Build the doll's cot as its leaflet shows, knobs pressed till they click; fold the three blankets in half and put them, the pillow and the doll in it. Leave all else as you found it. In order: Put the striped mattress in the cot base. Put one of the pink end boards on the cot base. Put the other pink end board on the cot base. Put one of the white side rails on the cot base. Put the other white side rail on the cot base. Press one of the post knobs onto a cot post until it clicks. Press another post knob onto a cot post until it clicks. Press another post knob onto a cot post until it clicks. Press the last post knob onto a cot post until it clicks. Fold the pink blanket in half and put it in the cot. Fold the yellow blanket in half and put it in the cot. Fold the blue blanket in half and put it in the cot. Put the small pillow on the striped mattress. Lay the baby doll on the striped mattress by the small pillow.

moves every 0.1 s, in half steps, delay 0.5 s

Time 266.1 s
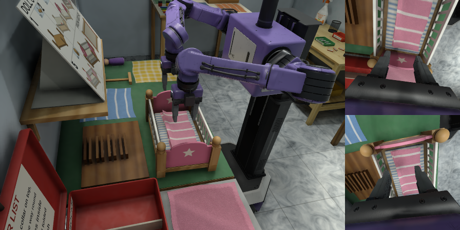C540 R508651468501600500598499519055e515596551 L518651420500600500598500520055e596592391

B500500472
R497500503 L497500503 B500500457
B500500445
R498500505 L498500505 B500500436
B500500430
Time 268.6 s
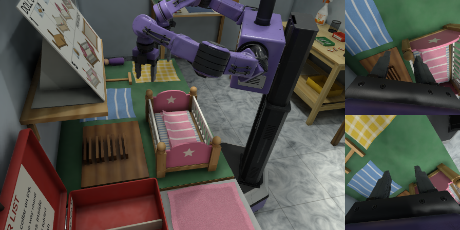C540 R496651530501600500595499468055e545596598 L481651484500600500595500468055e532591419

R478512618500476500500 L516512615500476500500
R478512618500476500500 L517512617503476501500
R478512618501476502500 L517512617503476501500
R477510616501476502500e527528558 L517512617503476501500
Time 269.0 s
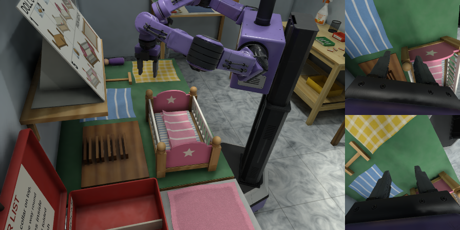C540 R493652543501600500597499477055e547599608 L482652497500600499597499477055e526589427

R477512616502476499500e526532552 L517512617501476502500
R476512617502478499500 L517510617501476502500
R476512619502478499500 L517512617500478500500
R478514613501478502500 L515514613502478499500
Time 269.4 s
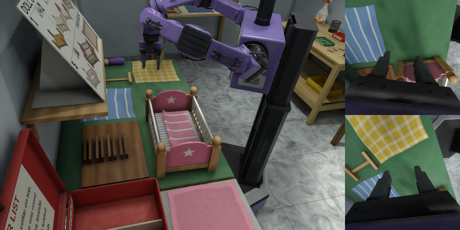C540 R490654563500600499600500490055e551603620 L485654516500600499600500491055e519588441

R481518608501478502500e524528536 L515518607503480501500
R482528597500482500500e518530527 L513526597503482501500
R484538585500484500500e516536523 L508536586501484502500
R488550568 L504550570501488502500
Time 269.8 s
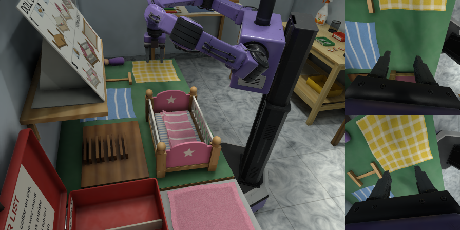C540 R485656585500600500600500505055e556608628 L488657538500600499600500506055e515588458

R491562556501492502500 L502562556501492502500
R493572544 L500572541
R495578535 L499578533
R495582530e507540506 L496582528
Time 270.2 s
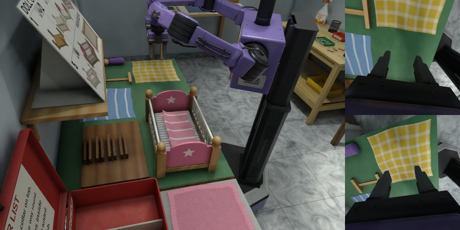C540 R483661601500600499599500516055e559613633 L490661554500600499599500516055e514591473

R496582526e506544504 L496584526
R498576525 L497578523
R498564520 L498566520
R500550515 L498550516
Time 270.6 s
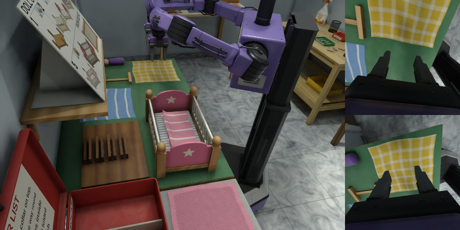C540 R482673608500600500598500519055e561618635 L491673561500600499598500519055e513598482

R500536511 L498536512
R500522506 L499522507
hold
hold
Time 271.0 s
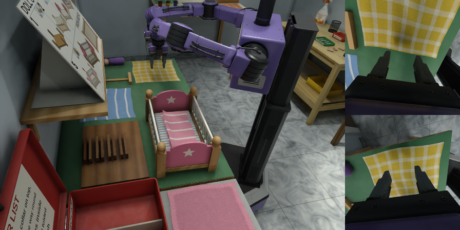C540 R481685612500600500598500519055e562625636 L490685565500600499598500519055e512606488

R500500500
hold
hold
R500506500 L499504498
